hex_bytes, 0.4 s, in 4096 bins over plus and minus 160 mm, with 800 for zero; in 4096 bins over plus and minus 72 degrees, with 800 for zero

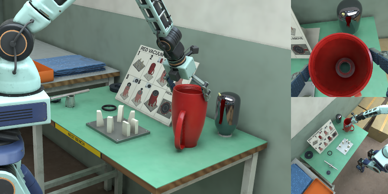R 191 473 1452, 37 82 44, 78 -1 -63, 138. Base. Camera 1391, 1 32 95, 100 -5 0

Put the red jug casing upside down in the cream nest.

7F87F98038008008003D4800800800
